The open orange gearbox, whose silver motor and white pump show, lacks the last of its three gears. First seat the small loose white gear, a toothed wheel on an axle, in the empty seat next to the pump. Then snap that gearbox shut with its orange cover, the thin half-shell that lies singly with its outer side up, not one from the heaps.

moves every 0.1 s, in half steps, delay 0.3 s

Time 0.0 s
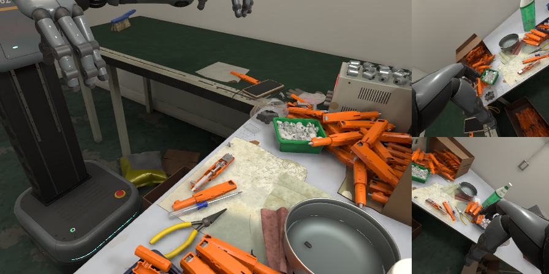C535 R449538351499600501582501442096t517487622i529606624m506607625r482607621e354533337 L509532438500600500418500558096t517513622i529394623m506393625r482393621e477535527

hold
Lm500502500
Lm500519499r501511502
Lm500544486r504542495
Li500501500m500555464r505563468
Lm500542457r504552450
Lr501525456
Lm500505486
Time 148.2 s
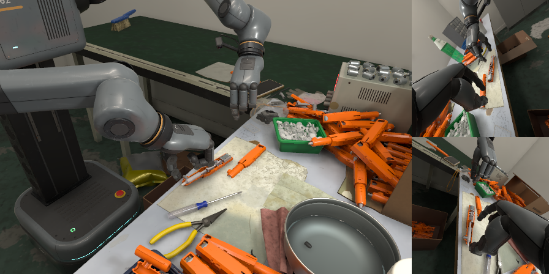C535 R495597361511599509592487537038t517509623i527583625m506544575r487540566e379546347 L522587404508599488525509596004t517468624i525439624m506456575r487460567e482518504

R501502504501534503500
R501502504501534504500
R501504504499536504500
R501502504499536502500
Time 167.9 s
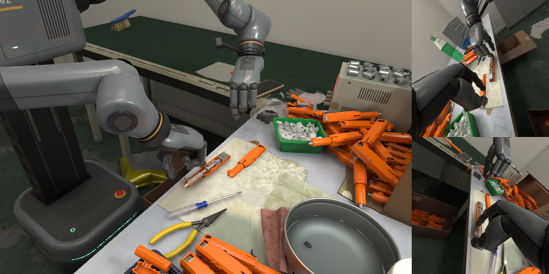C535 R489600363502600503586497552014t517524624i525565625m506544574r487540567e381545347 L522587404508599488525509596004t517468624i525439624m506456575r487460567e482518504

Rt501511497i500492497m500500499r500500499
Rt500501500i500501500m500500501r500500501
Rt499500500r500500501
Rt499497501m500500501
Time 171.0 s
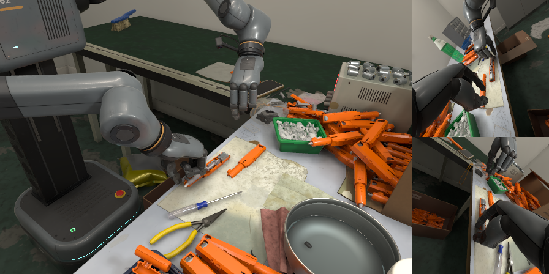C535 R489605363502600503586497552005t517532624i525561625m506544575r487540567e382548348 L522587404508599489525509596004t517468624i525439624m506456575r487460567e482518504

hold
hold
hold
Rt500506500i500494500
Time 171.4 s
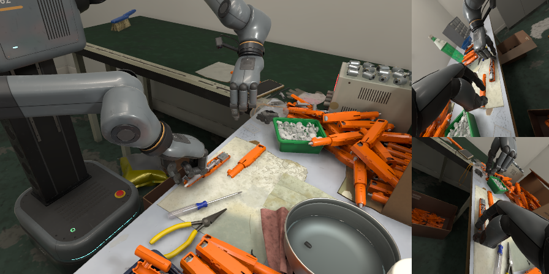C535 R490605363502600503586497552005t517532624i525561625m506544575r487540567e382548349 L522587404508599489525509596004t517468624i525439624m506456575r487460567e482518504

hold
Rt500506500i500494500
Rt500505500i500494500
Rt500502500
Rt500505499i499494498m500500499r500500499
Rt500506499i499494498m500500497r500500497
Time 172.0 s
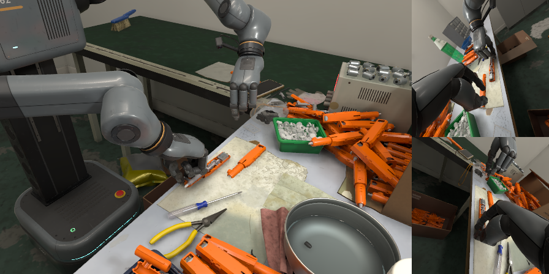C535 R490605363502600503586497552000t517537624i524555626m506544575r487540567e382548349 L522587404508599488525509596004t517468624i525439624m506456575r487460567e482518504

hold
Rt501505499i500498500r500501498
Rt501504499i500499500
Ri500499500m500500501r500500501
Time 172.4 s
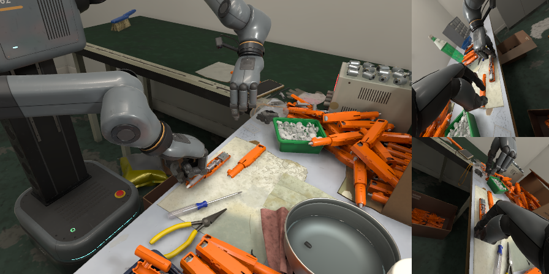C535 R490605363502600503586497552000t516539624i524549625m506544573r487540565e382548349 L522587404508599488525509596004t517468624i525439624m506456575r487460567e482518504

Rt501505499i500496499
Ri500496499
Rt501503499i500498499
Rm500500501r500500501
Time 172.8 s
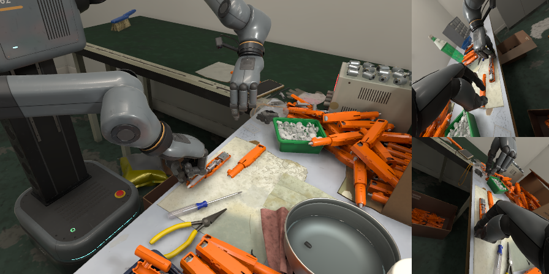C535 R490605363502600503586497552000t516540624i524551625m506544572r487541564e382548349 L522587404508599488525509596004t517468624i525439624m506456575r487460567e482518504

Ri500499500
Rt501504499m500500501r500500501
Ri500499500m500500501r500500501
hold
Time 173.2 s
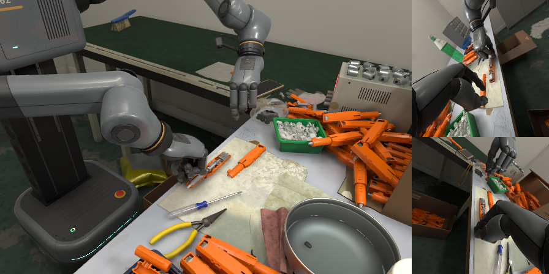C535 R490605363502600503586497552000t516539624i524550625m506544573r487540565e382548349 L522587404508599489525509596004t517468624i525439624m506456575r487460567e482518504

Ri500499499
Ri500498499
Rt501505499i500496499m500500499r500500499
Rt501505498i500495498m500500498r500500498
Ri500495498m500500497r500500497 Lt500502500i500497501
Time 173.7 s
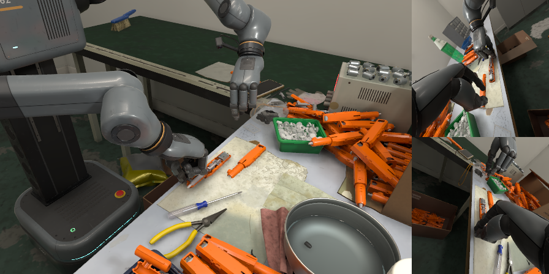C535 R490605363502600503586497552000t516541624i524552625m506544574r487540566e382548349 L522587404508599489525509596004t517468624i525439624m506456575r487460567e482518504

Rt501503499i500496499 Lt499512502i501486503
Rt501504499i500496499m500500498 Lt500528502i503470502
Rm500500498r500501499 Lt500538499i503465499
Rt501503499i500496499 Lt501533496i503470496
